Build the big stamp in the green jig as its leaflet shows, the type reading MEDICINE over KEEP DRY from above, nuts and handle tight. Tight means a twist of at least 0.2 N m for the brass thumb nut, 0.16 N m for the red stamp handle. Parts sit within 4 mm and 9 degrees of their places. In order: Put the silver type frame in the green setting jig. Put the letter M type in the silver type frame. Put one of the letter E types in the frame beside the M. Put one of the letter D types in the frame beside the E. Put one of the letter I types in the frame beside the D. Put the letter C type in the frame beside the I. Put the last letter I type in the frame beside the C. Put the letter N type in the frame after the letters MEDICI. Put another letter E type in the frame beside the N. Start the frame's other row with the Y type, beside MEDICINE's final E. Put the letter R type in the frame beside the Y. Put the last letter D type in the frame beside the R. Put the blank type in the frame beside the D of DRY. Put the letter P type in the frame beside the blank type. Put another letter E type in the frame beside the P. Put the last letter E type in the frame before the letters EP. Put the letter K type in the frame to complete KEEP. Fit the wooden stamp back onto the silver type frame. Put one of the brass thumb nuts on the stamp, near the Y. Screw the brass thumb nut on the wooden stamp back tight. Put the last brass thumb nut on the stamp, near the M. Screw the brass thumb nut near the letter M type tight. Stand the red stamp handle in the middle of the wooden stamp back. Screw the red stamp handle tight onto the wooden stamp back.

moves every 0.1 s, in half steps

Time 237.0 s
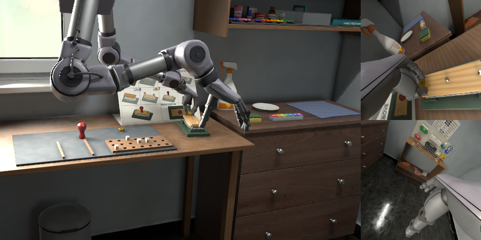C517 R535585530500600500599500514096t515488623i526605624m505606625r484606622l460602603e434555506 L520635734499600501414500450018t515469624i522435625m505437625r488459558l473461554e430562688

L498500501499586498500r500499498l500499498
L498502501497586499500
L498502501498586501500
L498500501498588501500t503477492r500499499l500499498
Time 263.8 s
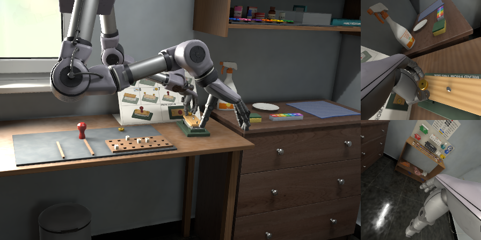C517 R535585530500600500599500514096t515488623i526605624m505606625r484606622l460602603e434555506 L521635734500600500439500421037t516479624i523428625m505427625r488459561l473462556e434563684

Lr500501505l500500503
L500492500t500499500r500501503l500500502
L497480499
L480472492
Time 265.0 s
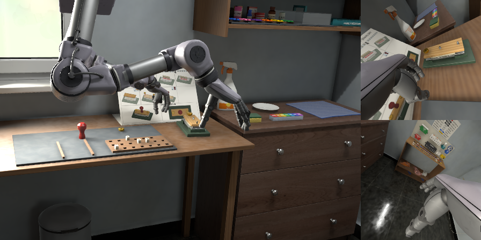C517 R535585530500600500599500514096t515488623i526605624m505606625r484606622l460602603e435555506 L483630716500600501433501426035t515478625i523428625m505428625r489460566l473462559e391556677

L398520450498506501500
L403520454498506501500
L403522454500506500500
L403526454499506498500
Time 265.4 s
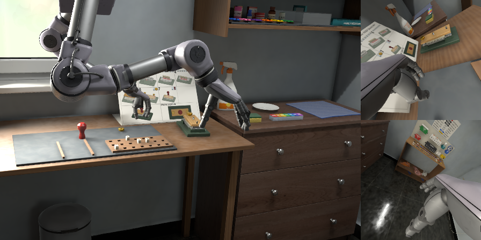C517 R535585530500600500599500514096t515488623i526605624m505606625r484606622l460602603e434555506 L461635705500600501430500429035t515478625i523428625m505428625r489460566l473462559e375547669

L408528455497506499500
L426522465498506501500
L446518473
L466512484
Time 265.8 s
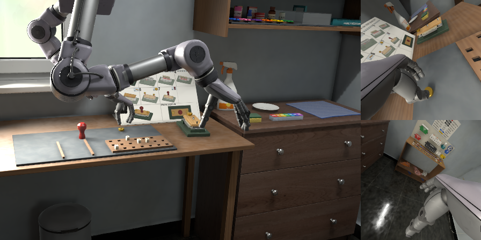C517 R535585530500600500599500514096t515488623i526605624m505606625r484606622l460602603e434555506 L445639697500600500427500431035t515478625i523428625m505428625r489460566l473462559e367539665

hold
hold
hold
L500500500
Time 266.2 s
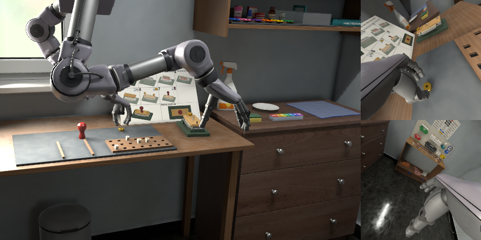C517 R535585530500600500599500514096t515488623i526605624m505606625r484606622l460602603e434555506 L443640696500600500427500431035t515478625i523428625m505428625r489460566l473462559e366539665

L500504500
L500516500
L503528501
L501530502500502500500
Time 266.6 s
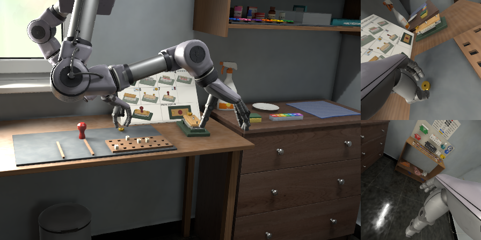C517 R535585530500600500599500514096t515488623i526605624m505606625r484606622l460602603e434555506 L443643696500600500427500431035t515478625i523428625m505428625r489460566l473462559e368540666

L500524500
hold
L500504500
hold
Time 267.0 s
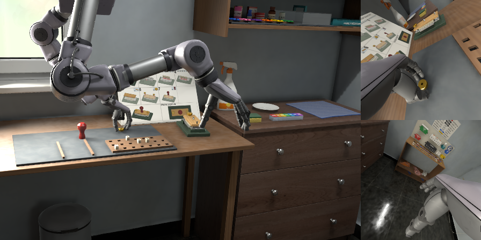C517 R535585530500600500599500514096t515488623i526605624m505606625r484606622l460602603e434555506 L443647696500600500427500432035t515478625i523428625m505428625r489460566l473462559e369542666

hold
hold
hold
L500498500
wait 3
Lt500496500i500503500m500503500
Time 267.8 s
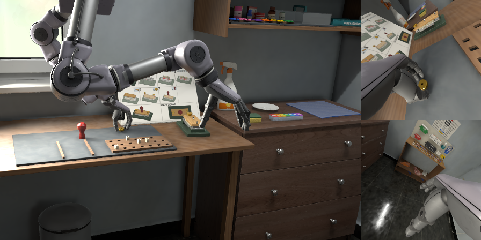C517 R535585530500600500599500514096t515488623i526605624m505606625r484606622l460602603e434555506 L443646696500600500427500432035t515478625i523428625m505428625r489460566l473462559e369542666

L501500502t500495500i500504500m500505500
Lt500495500i500504500m500505500
Lt500495500i500504500m500505500
Lt500495500i500504500m500505500
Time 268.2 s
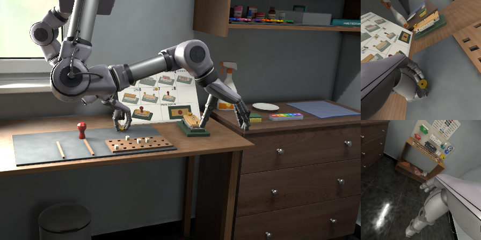C517 R535585530500600500599500514096t515488623i526605624m505606625r484606622l460602603e434555506 L443646696500600500427500432025t515473625i522432625m505434625r489460566l473462559e369542667

Lt500495500i500504500m500505500
Lt499500500i500504500m500501500
Li500502500m500500499
Lt500493498m500503498
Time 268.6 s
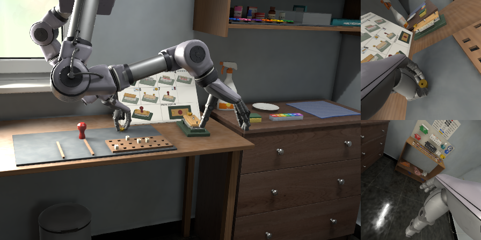C517 R535585530500600500599500514096t515488623i526605624m505606625r484606622l460602603e434555506 L443646696500600500427500432022t515473625i522436625m505436626r489460566l473462559e369542667

Lt501488497i500502499m500505498r500500498l500500498
Lr500500497
Lt501491498i500503499l500500497
L502492499i500504499r500500497
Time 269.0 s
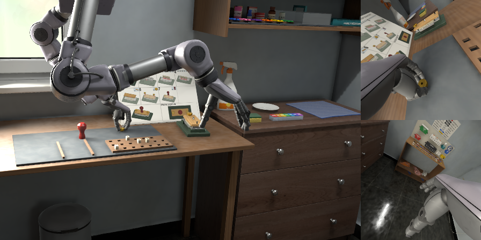C517 R535585530500600500599500514096t515488623i526605624m505606625r484606622l460602603e434555506 L443646696500600500427500432020t515470624i522435625m505436625r489460563l473462557e369542667

L504480499500498500500m500506498r500500497l500500498
L525472502502484499500l500500498
L561468505502464499500t501491498r500499497l500500498
L590468506500448500500t501490498i500504499l500499498
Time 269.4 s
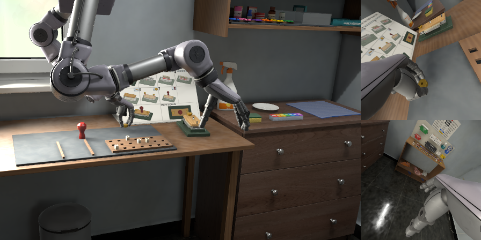C517 R535585530500600500599500514096t515488623i526605624m505606625r484606622l460602603e434555506 L449641697501600500436501423020t515470624i522435625m505436625r489459560l473462554e371544662

L605470507500438500500t501489497i500505499r500499497l500499498
L611472509500434500500t501488497m500507498l500499498
L614472509501432502500r500499498l500499498
L611476509501434502500
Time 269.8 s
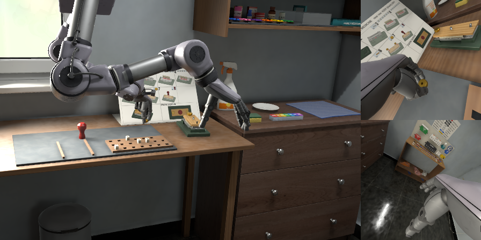C517 R535585530500600500599500514096t515488623i526605624m505606625r484606622l460602603e434555506 L469636699501600500473500404019t515470625i522435625m505436625r488458557l473461552e393559652

L611478509501434502500r500499499l500499499
L614480509501432502500
L616482510501432502500
L614486509500434500500
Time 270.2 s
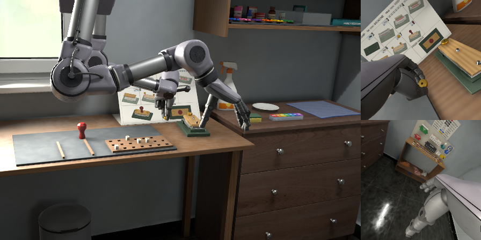C517 R535585530500600500599500514096t515488623i526605624m505606625r484606622l460602603e434555507 L493632701501600500523500403019t515470625i522436625m505436626r488457556l472460551e427567653

L613488512500432500500
L610490511501434502500
L606492509501438502500
L588496507500448500500
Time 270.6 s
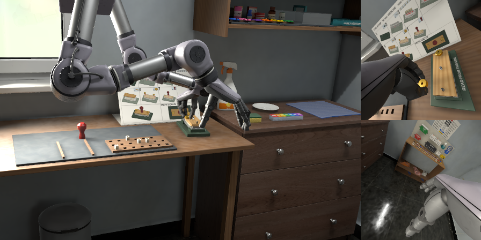C517 R535585530500600500599500514096t515488623i526605624m505606625r484606622l460602603e434555507 L520630703500600500571500430019t515470625i522436625m505436626r488457556l472460551e464560660

L565496508500462500500
L535498506500476500500
L513500501
hold
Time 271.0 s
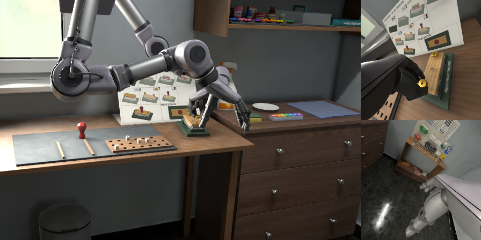C517 R535585530500600500599500514096t515488623i526605624m505606625r484606622l460602603e434555506 L530629704500600501584500445019t515470625i522436625m505436626r488457556l472460551e480550664

hold
hold
L499502498
L497506499
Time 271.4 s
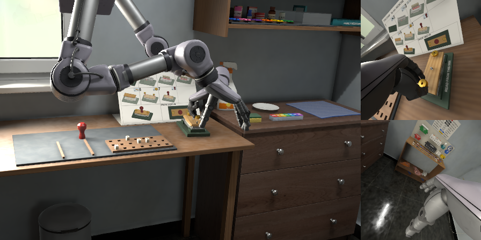C517 R535585530500600500599500514096t515488623i526605624m505606625r484606622l460602603e434555506 L529629704500600501583500445019t515470625i522436625m505436626r488457556l472460551e480550664

L496510498498500501500
L497510499
L499510498
L499508498
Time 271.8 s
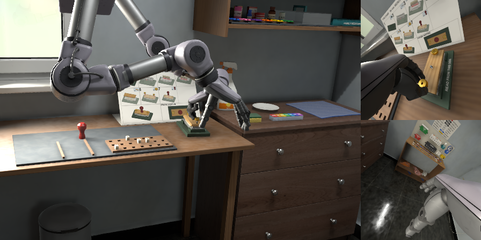C517 R535585530500600500599500514096t515488623i526605624m505606625r484606622l460602603e434555506 L529632704500600500583500445019t515470625i522436625m505436626r488457556l472460551e481550664

L499508498
L500508500
L501506502
L500506500
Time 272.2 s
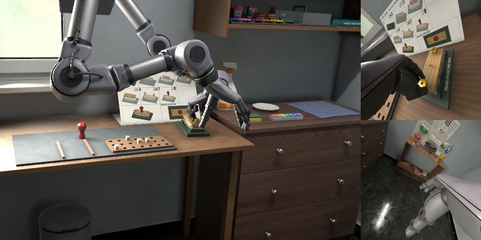C517 R535585530500600500599500514096t515488623i526605624m505606625r484606622l460602603e434555506 L529633704500600500583500445019t515470625i522436625m505436626r488457556l472460551e482549664

L500508500
L500506500
hold
hold
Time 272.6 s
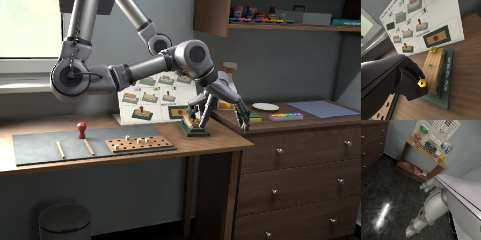C517 R535585530500600500599500514096t515488623i526605624m505606625r484606622l460602603e434555506 L529634704500600500583500445019t515470625i522436625m505436626r488457556l472460551e483548664

L500502500500510500500t502483494i499509497m500509496
L500500500500526500500t502478492i499511496m500512495
L500500500500550500500t502478492
L500500500500582500500t502477492
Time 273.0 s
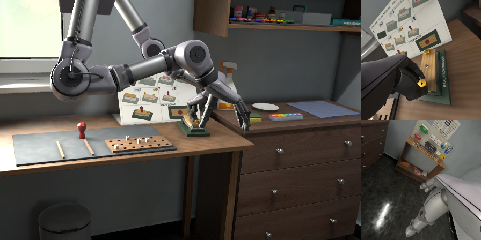C517 R535585530500600500599500514096t515488623i526605624m505606625r484606622l460602603e434555506 L529634704499600500564500423018t516469624i522436625m505436625r488457556l472460551e477553662

L497500499500604500500t501480493i499510497m500511496
L497500499501608497500t501477492m500512495
L498500501501608497500
L498500501501610497500
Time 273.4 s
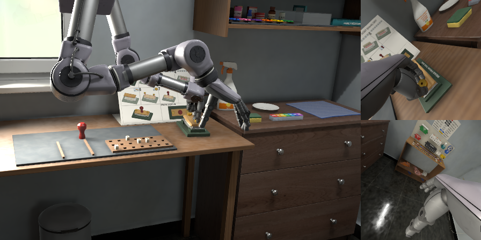C517 R535585530500600500599500514096t515488623i526605624m505606625r484606622l460602603e435555506 L529634704499600499489499401018t516469624i522436625m505437625r488457556l472460551e453564658

L498500501501610497500
L498500501501610497500
L498500501500606500500
L498500501499602498500
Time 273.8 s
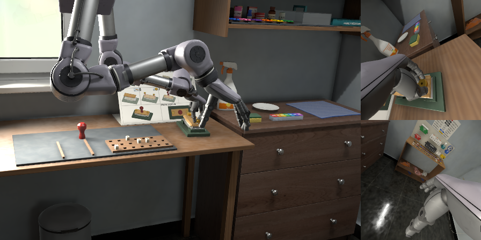C517 R535585530500600500599500514096t515488623i526605624m505606625r484606622l460602603e435555506 L528634704499600500420499440018t516469624i522436625m505437625r488457556l472460551e435567663

L498500501499600498500
L498500501499598498500
L499500503499600498500
L499500503497604499500
